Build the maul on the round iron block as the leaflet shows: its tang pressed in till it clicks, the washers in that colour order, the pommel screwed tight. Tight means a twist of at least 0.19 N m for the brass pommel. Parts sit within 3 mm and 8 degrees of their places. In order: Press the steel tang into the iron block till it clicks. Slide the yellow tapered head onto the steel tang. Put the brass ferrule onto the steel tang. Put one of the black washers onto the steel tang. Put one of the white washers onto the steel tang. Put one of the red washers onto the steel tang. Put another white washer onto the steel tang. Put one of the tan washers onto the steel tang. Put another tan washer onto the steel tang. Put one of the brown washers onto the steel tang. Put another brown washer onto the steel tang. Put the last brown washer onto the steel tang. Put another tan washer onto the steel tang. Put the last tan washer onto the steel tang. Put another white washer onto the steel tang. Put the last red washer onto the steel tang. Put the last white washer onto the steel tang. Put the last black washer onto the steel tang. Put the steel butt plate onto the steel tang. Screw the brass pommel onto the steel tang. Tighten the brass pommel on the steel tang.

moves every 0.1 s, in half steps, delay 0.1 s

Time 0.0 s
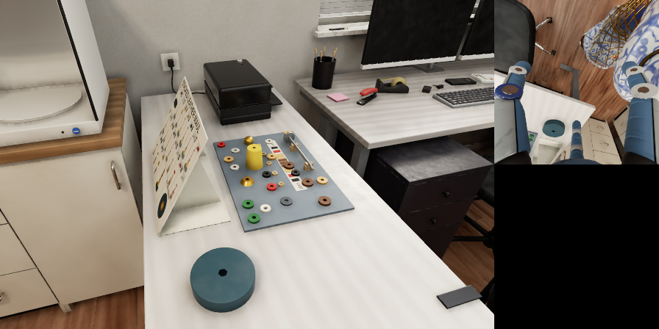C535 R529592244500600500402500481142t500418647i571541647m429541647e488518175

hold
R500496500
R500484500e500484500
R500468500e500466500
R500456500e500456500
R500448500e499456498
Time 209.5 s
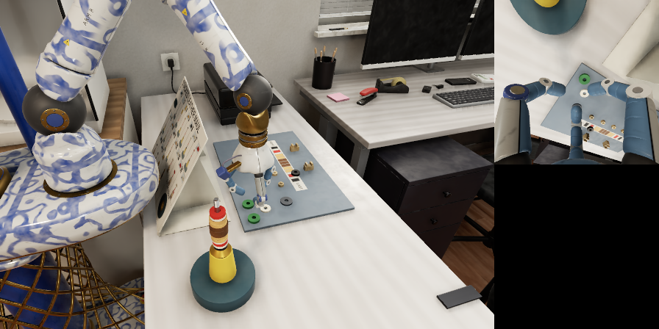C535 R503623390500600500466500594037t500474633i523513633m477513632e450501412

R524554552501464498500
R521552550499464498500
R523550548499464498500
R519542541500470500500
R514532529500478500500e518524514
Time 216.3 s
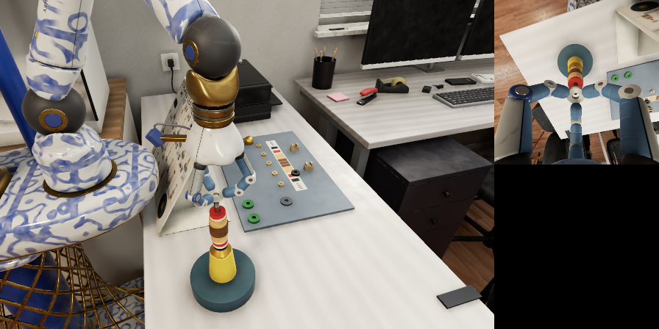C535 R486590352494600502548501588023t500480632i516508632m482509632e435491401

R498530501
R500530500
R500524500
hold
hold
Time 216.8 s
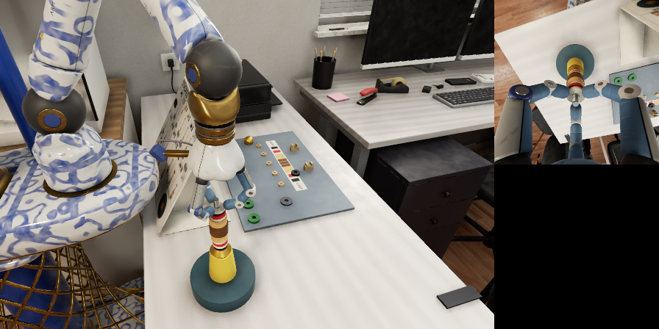C535 R486597352494600502548501588023t500480632i516508632m482509632e439493401

R500500500
hold
Rt500501499i498500499m502499499
Ri499500500m501500500
Rt500499500i501500500m499500500
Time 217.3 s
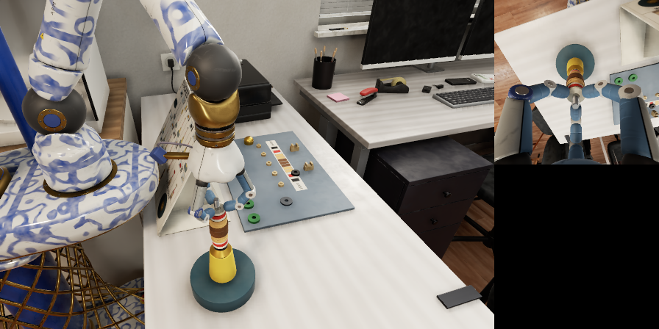C535 R485598352495600501548501588023t500480632i516508632m482509632e439493401

Rt500498500i501501500m499501500
Rt500497500i502501500m498501500
Rt500495500i506504500m495503500
Rm496503500
Ri504503500
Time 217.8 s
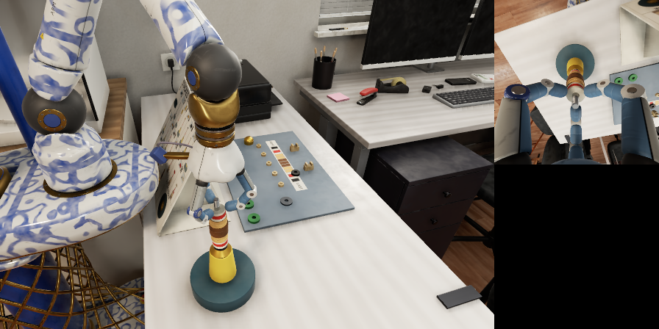C535 R486598352495600501548501588033t500475632i521511633m478511632e439493401

hold
hold
R500496500m500501500
R500478500
R501458502
R509444518e471488509
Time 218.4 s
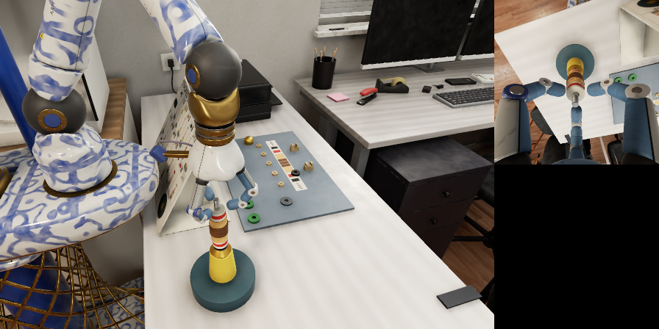C535 R486596352495600501548501588036t500474632i523513633m478513632e438492401

R521446540
R535482563500502500500
R543524578
R546548583499502498500
R545552585499502498500
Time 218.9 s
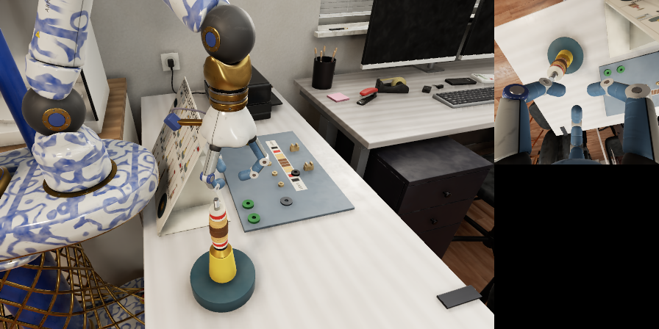C535 R493591366495600501549502587036t500474632i523513633m478513632e436492407

R543550584
R544552583501502498500e534530545
R544552584
R544552583499502496500
R544552583
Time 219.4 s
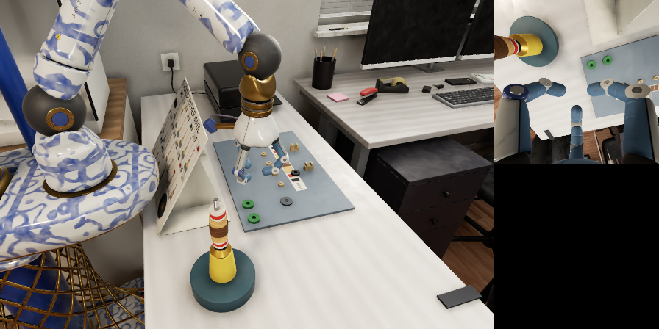C535 R504603386496600501550502586036t500474632i523513633m478513632e443498416

R546552583
R546552583501502498500
R546552583
R544552583501502496500e528550544
R544552583e526554545
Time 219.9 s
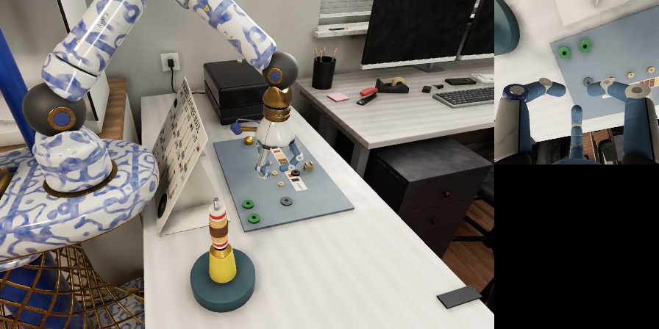C535 R515617408496600500552502586036t500474632i523513633m478513632e452509427

R547552585501502496500
R547552585
R546550583501502496500
R546550583
R545550579501502496500
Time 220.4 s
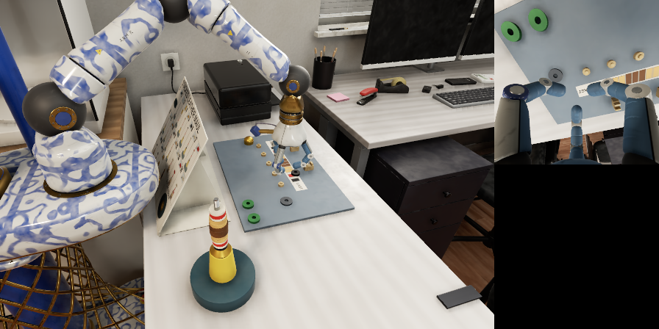C535 R527631430498600500553501585036t500474632i523513633m478513632e459525438

R542546574
R534536557
R522524538
R513512517
hold
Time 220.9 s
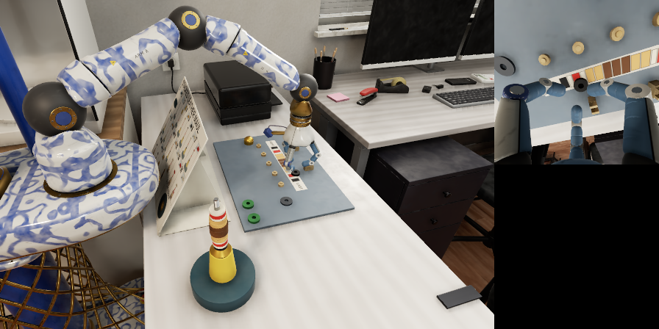C535 R536642447499600500554501584036t500474632i523513633m478513632e464540443

hold
R500498500
hold
hold
R498514501
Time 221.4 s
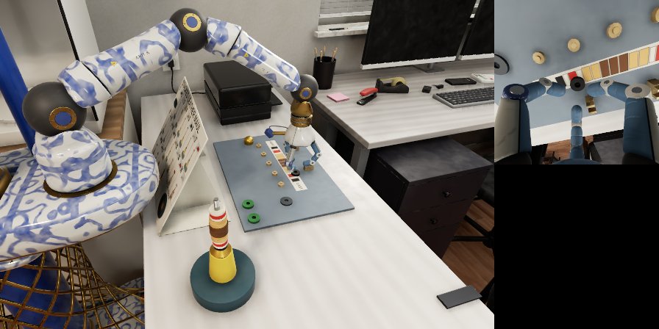C535 R536642448500600500554500584036t500474632i523513633m478513632e465540443

R499528502
R499534502499502498500e503522510
R499530502e501522512
R498526501
R500520500
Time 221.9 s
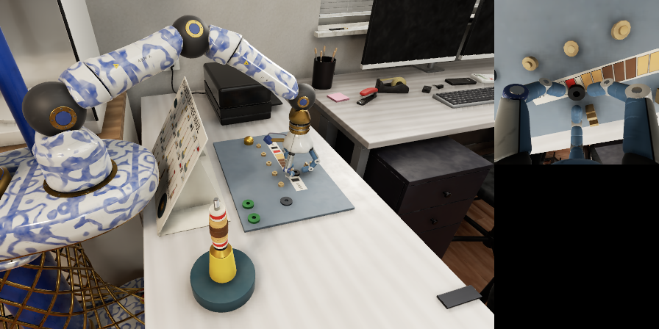C535 R536649448500600500554500584036t500474632i523513633m478513632e465544444

R502512499
R500504500
hold
Ri500501501
Rt500503501i498500501m502499501
Rt500505501i496498501m504498501
hold
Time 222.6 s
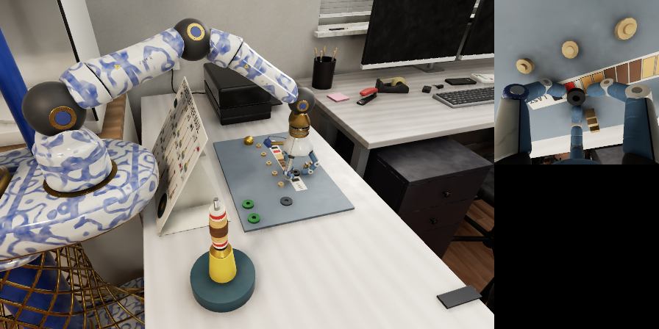C535 R536651448501600500554500584034t500475632i522512632m478513633e466546444

Rt500504500i496498500m504497500
Rt500503500i496498500m505497500
Rt500503500i496498500
Rt500499499i499500499m501499499
Rt500501498i497498497m504498497
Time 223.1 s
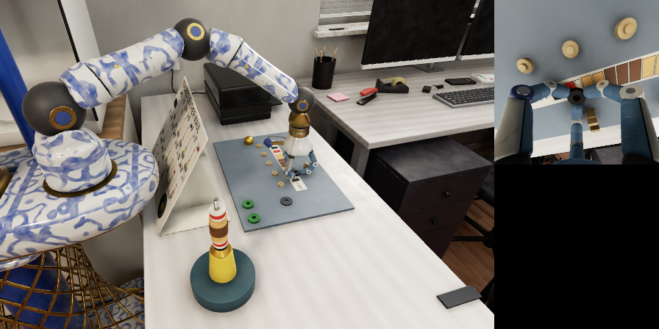C535 R536651448501600500554500584024t500480633i517510633m483510633e466546444

R500500500t500502498i496498497m505497497
R500480500m504498498
R497456497
R490432484
R483418467498498501500
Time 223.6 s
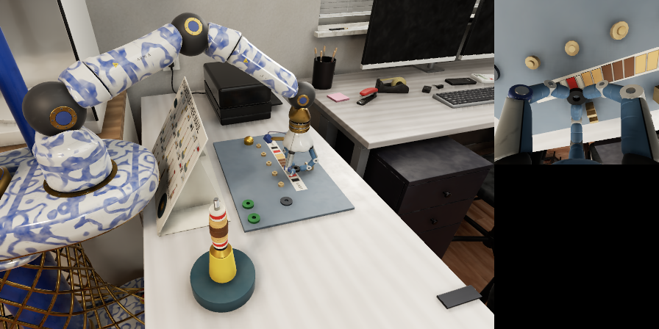C535 R536646448501600500554499584023t500480632i517509632m483509632e465543444

R471422445
R460432428501496502500
R456438418e470428473
R456440417499496502500
R456442417
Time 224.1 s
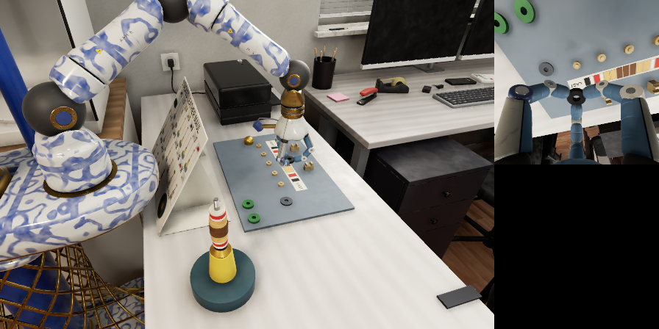C535 R527627431501600501552499585023t500480632i517509632m483509632e457523439

R457442416499498502500
R457442414499496502500
R456442417
R456442416499498502500
R457440416499498502500e465456462
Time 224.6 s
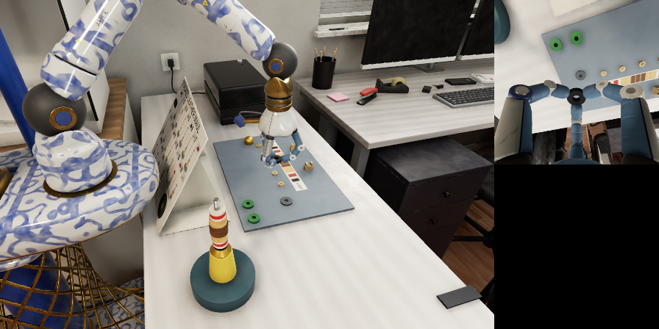C535 R516611410501600500550499587023t500480632i517509632m483509632e449507428

R457440416499496502500e465460462
R457442416e465462460
R457442416499498502500e464464456
R457442416499498502500e464466456
R457444414499496502500e464470456
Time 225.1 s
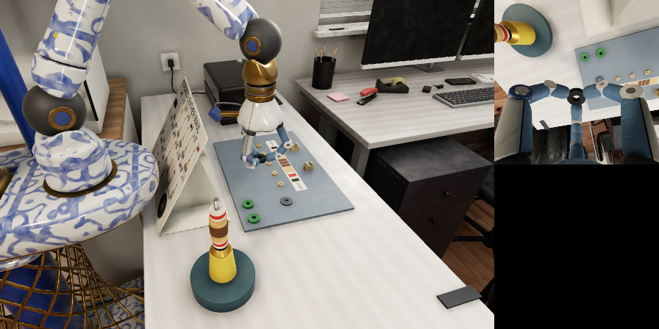C535 R505596388501600500547500588023t500480632i517509632m483509632e439496417

R456448412499496502500e464474456
R454456409e469480459
R453464407498498501500e473484461
R454474409e481488466
R457484414
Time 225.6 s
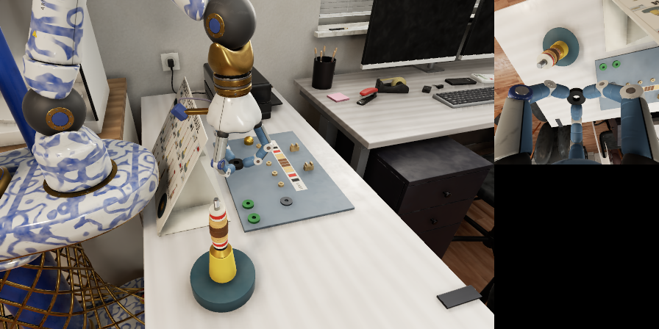C535 R493584365501600500545500589023t500480632i517509632m483509632e429489405

R466492432i497498499m503497498
R475498453
R488500476
hold
hold
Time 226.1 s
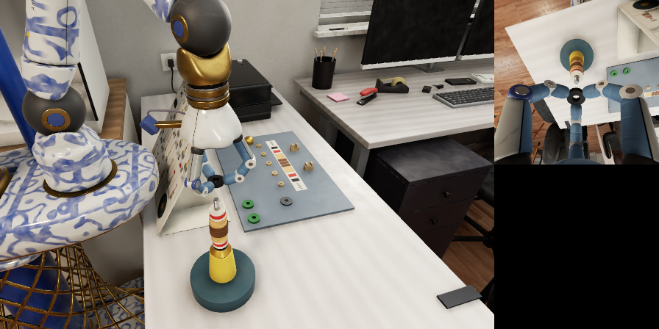C535 R486583352500600499545500589023t500480632i517509632m483509632e428488400

hold
R498518501
R496538501
R496542501
R498536499
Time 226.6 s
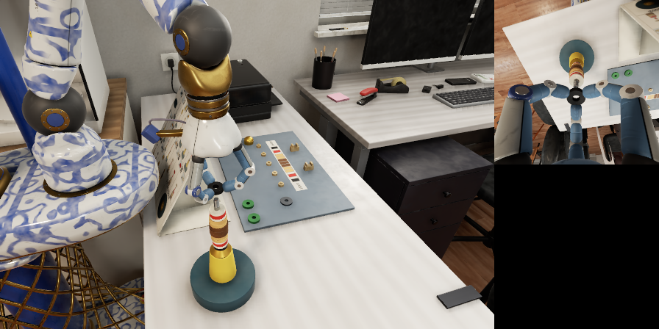C535 R486589352500600499545501589023t500480632i517509632m483509632e431489400

R498530501
R500526500
R500528500
R500528500
R500516500
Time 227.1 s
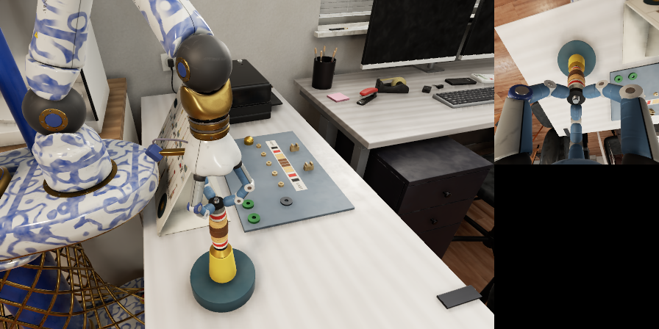C535 R486597352500600499545501589023t500480632i517509632m483509632e435491400

R501506502
hold
hold
Rt500501499i498499499m503499498
R500498500t500501500i499500500m501499500
Rt500499500i501500500m499500500
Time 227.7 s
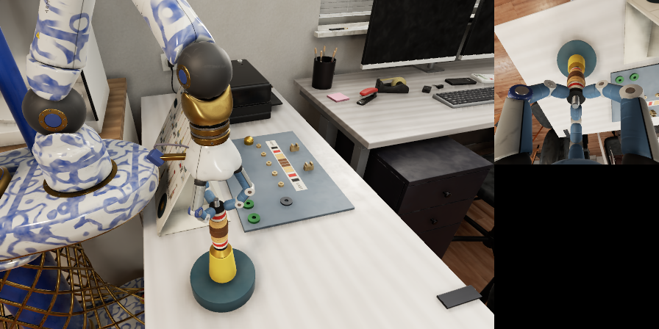C535 R486598352500600499545501589023t500479632i517509632m483509632e436491400

Rt500499500i501501500m499501500
Rt500498500i502501500m498501500
Rt500497500i502501500m498501500
Rt500494500i505503500m495503500
Rt500494500i506504500m494504500
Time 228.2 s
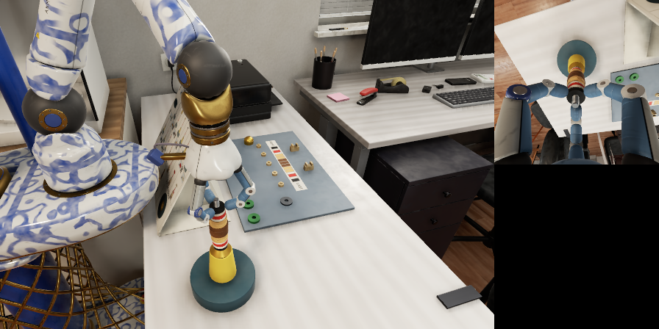C535 R486597352500600499545501589028t500477632i519510632m481510633e436491400

Ri505504500m495504500
hold
hold
hold
R500496500
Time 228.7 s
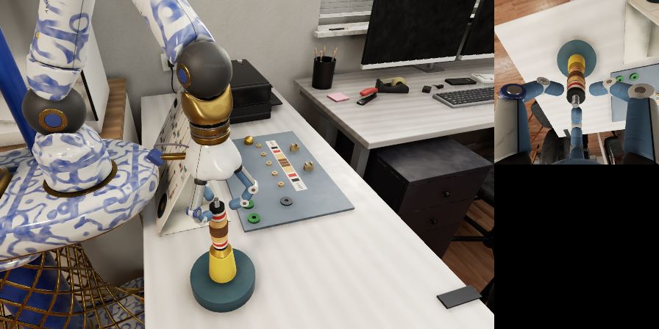C535 R486597352500600499545501589042t500471632i525514632m475514633e436491400

R499478498
R502458501e480492503
R514452521502498499500e478492510
R528462544502496501500
R539502562501494502500
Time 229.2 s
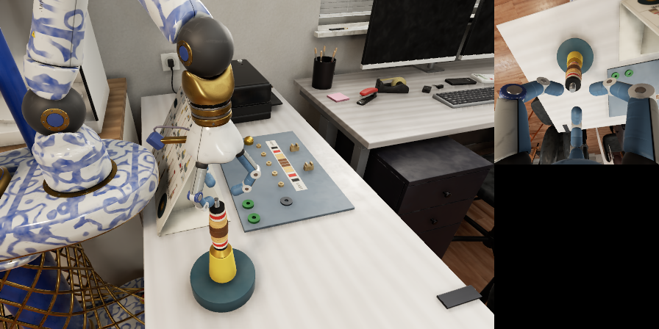C535 R488589355500600500544500590042t500471632i525514632m475515633e432489401

R545544571500492500500
R548566574500490500500
R548570574500490500500
R546570573502492499500
R548570574501492498500
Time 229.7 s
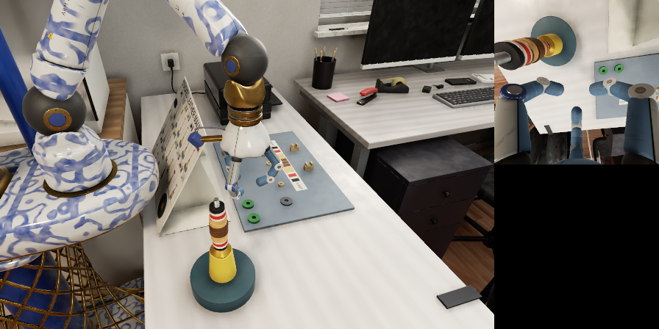C535 R500602373499600499537501593042t500471632i525514632m475515633e440494409

R548570574501492498500e547542539
R548570574501492498500
R548570574501492498500
R548570572501492498500
R548570574501492498500
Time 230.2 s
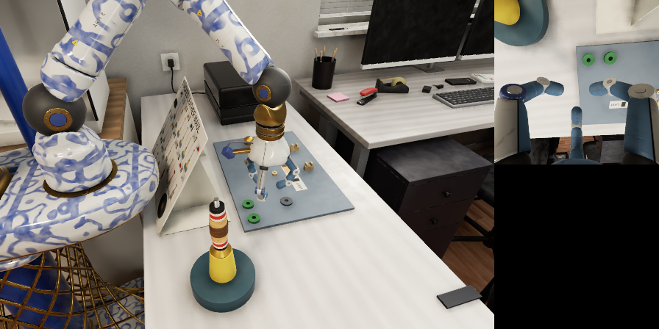C535 R512621393499600500531500595042t500471632i525514632m475515633e453506419

R548570574501490498500
R548568572501490498500
R544564565501492498500e532560535
R534550551e524550529
R524534537501496498500
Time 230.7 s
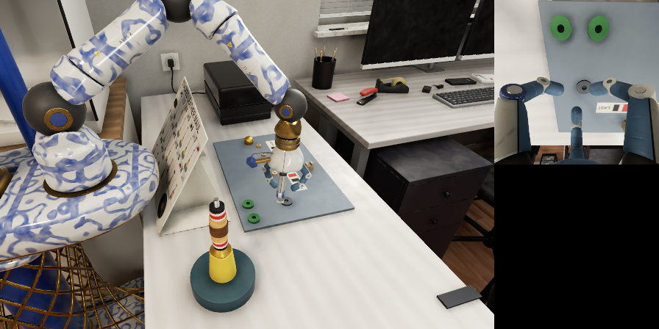C535 R524640412499600500523500597042t500471632i525514632m475515633e464524429

R513518517
hold
hold
R500498500
R500502500
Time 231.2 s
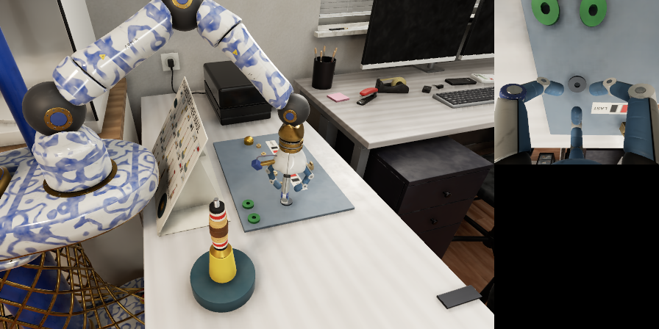C535 R526642415500600501522499598042t500471632i525514632m475515633e465526430

R500514500
R501526502498500501500
R501530502
R499528502499500498500
R498524501
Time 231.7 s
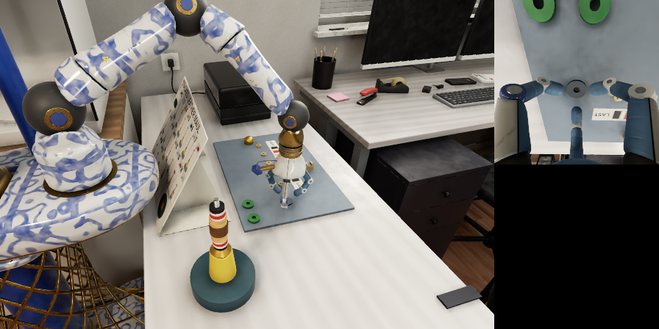C535 R526648415500600500522500598042t500471632i525514632m475515633e467529430

R500520500
R500512500
R500506500
hold
hold
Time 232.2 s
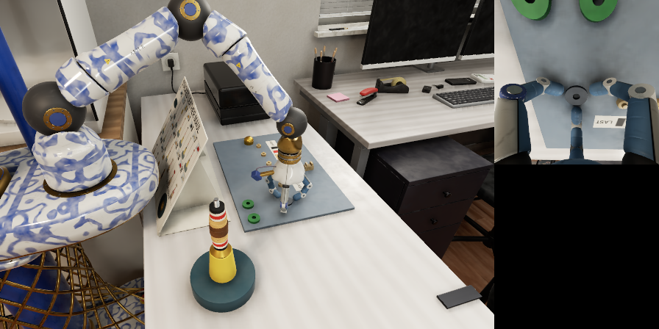C535 R526651415500600500522500598042t500471632i525514632m475515633e468531430

Rt500499500i498499500m502499500
Rt500501500i496498500m504497500
Rt500504500i496498500m504498500
Rt500506500i496498500m504498500
Ri496498500m504498500
Rt500503500i496498500m504497500
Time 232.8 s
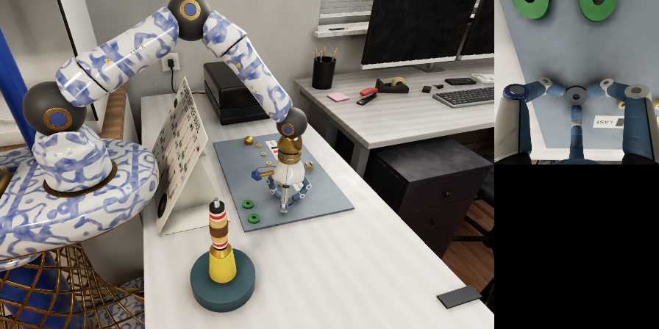C535 R526651415500600500522500598034t500474632i521512632m479512633e468531430

Rt500503500i496497500m504497500
Rt500499500i499499499m501499499
Rt500501499i497498498m504498497
Rt500502498i496498497m505498496
R499496498m504498498
R499480498
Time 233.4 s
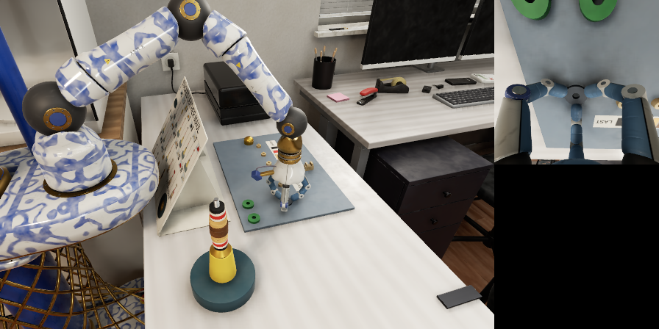C535 R526651415500600500522500598028t500476632i519510632m482510632e468531430

R498458499
R492432492
R486414479500502500500e466446495
R475412459501508502500
R466416447499512502500
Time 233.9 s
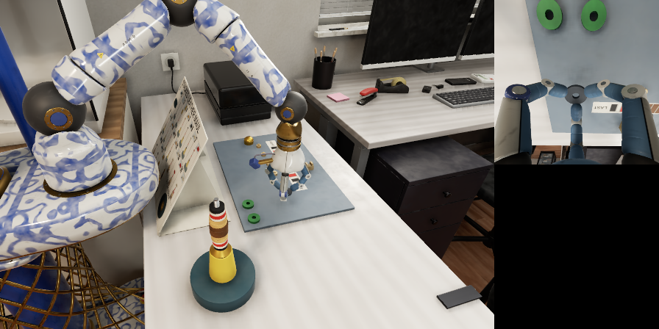C535 R524635412501600500523500597028t500476632i519510632m482510632e461519428

R462420440499514502500
R459422438501514502500
R459422436501512502500
R460422434499512502500e454452475
R461422436499512502500e455458477
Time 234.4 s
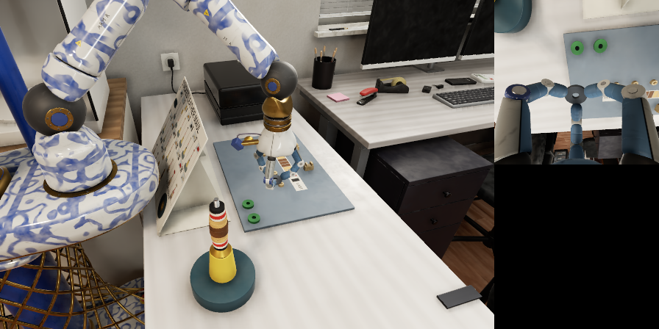C535 R514614396501600500534499594028t500476632i519510632m482510632e449503420

R461422438499512502500e454458473
R459422436501512502500e453460469
R460422434501514502500
R458426434499516502500
R457430431499516502500
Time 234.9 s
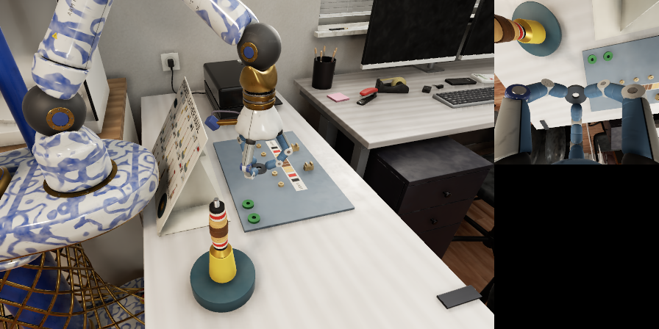C535 R503594380500600500545499589028t500476632i519510632m482510632e436493411

R453440423499512502500
R450452418
R448466419
R451478422
R461490438e492496484
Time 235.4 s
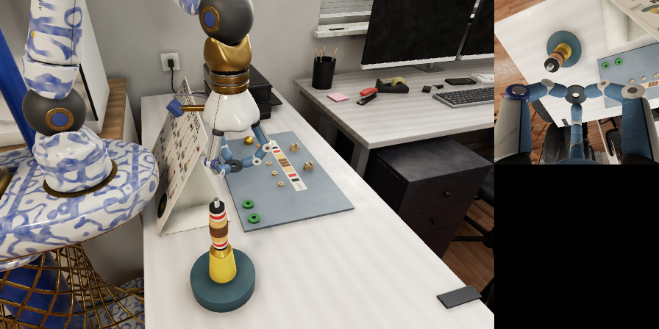C535 R491581360500600500551500586028t500476632i519510632m482510632e427488401

R474498457
R486500479
hold
hold
hold
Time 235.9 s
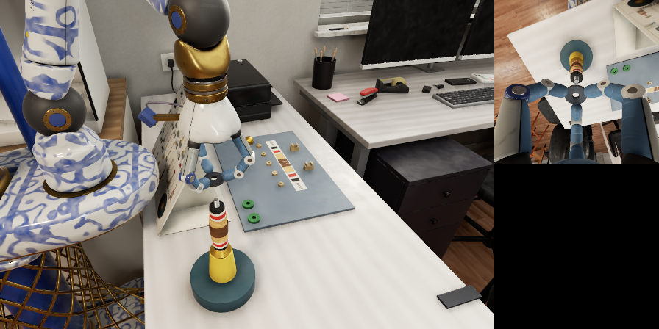C535 R486580352500600500551500586028t500476632i519510632m482510632e427488400

R502518501
R502538501
R502546501
R500542500
R498532501
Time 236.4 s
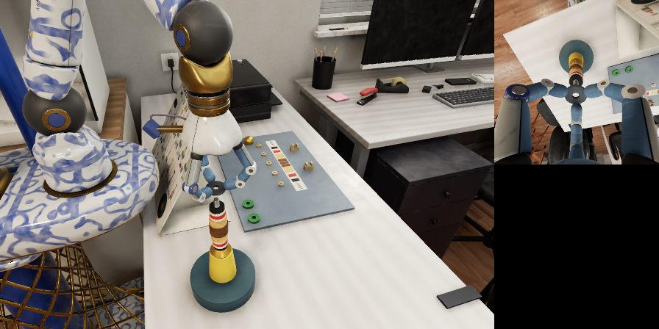C535 R486587352499600500551501586028t500476632i519510632m482510632e431489401

R500522500
R501520502
R500522500
R500514500
Rm503497498
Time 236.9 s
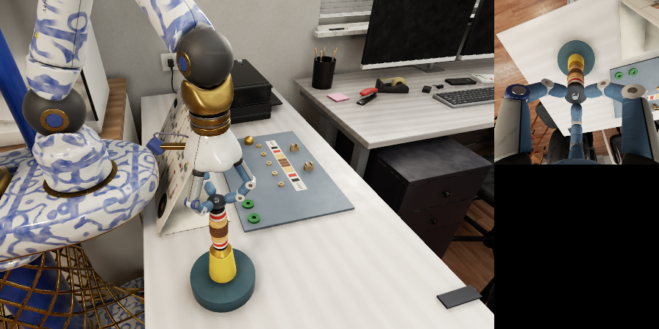C535 R486594352499600500551501586028t500476632i519510632m482510632e435491401

hold
R500500500
Ri497499499m502498499
Rt500501500i499500500m501499500
Rt500499500i501500500m500501500
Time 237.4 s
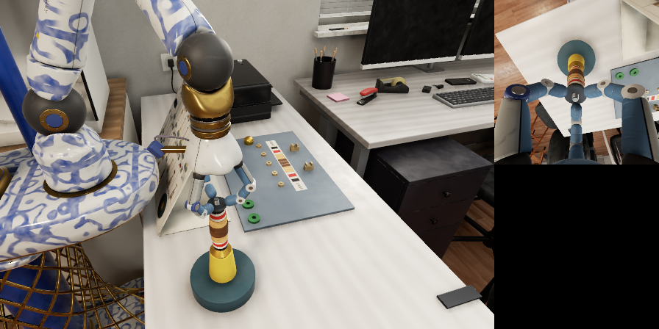C535 R486595352499600500551501586028t500476632i518510632m481510632e435491401

Rt500498500i502501500m499501500
Rt500497500m498501500
Rt500494500i507504500m493504500
Rt500496500
hold
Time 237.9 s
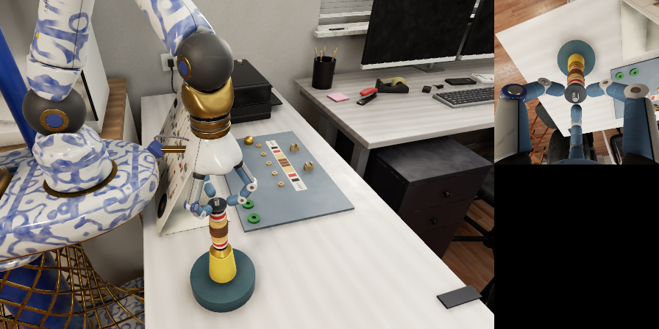C535 R486595352499600500551501586040t500471632i524513632m476513633e435491401

R500496500
R501478502t500500501i501501501m499501500
R502458508
R509454535500496500500e465486509
R521464565500490500500e465488515
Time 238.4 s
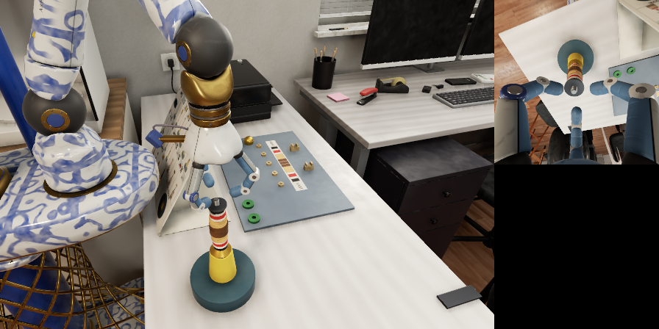C535 R486589353500600500551501586044t500470633i526515633m474515633e432490401

R529492588500484500500e481494522
R531520597502484499500e497502528
R531536604502484499500
R531536604500484500500
R529536604500482500500
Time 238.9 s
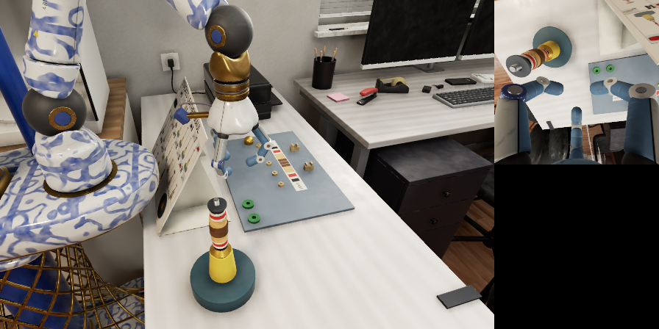C535 R494591378500600499539501592044t500470633i526515633m474515633e428489407

R527538605502482499500
R525538603502482499500
R523536604501482498500e516520547
R521538604501482498500
R517538605502482499500
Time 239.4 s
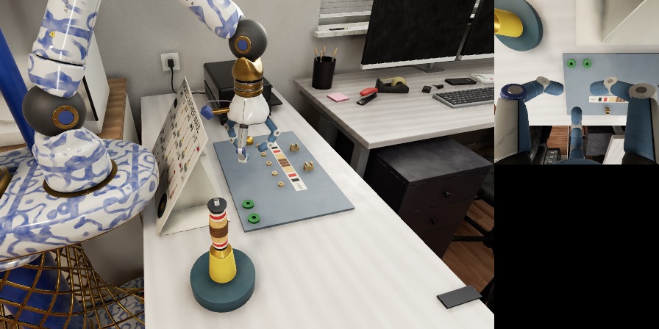C535 R500601405500600499523501597044t500470633i526515633m474515633e433493418

R517538605502482499500
R515540606502482499500
R511540605501482498500e511532549
R509540605501482498500e509534551
R507540606501482498500e509536549
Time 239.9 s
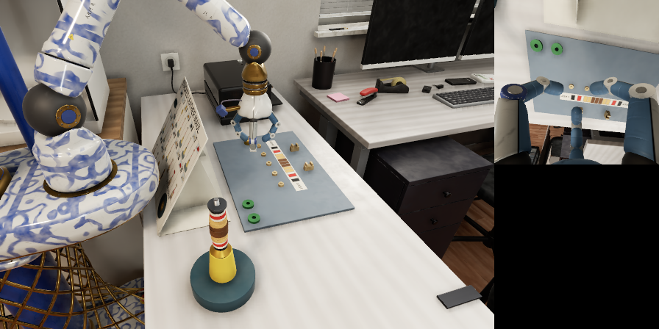C535 R504612433500600499507501600044t500470633i526515633m474515633e437501431

R505540606502482499500e510536547
R502542605502480499500e508538546
R499542606502480499500e506540546
R494542605501482498500e503544545
R492542603501482498500e501546545
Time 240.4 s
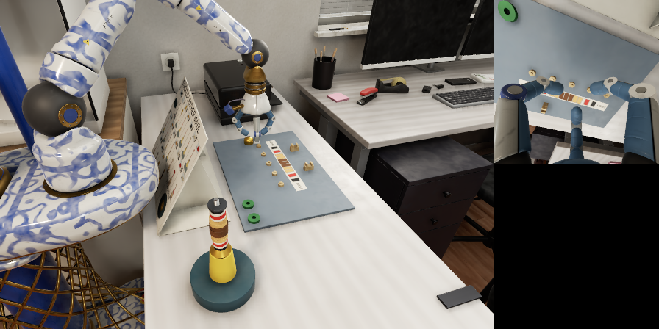C535 R504623461500600499490501599044t500470633i526515633m474515633e439511444

R490542604501480498500e501548543
R488542604502480499500e501550543
R487540601502482499500e500554541
R487538592502482499500
R490530571501486498500
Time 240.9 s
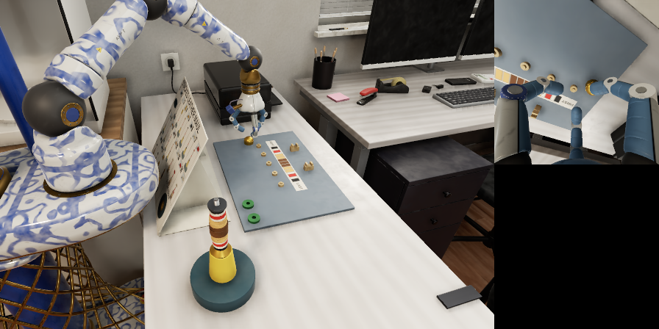C535 R500634488500600499473501596044t500470633i526515633m474515633e439525456

R492520550502490499500
R496510526
hold
hold
hold
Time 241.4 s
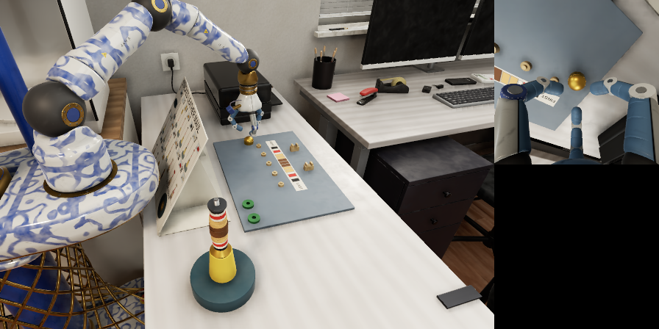C535 R499639497500600500467500595044t500470633i526515633m474515633e439532461

hold
R500514500502506499500
R498530499502514499500
R498540499500512500500
R499542498500508500500
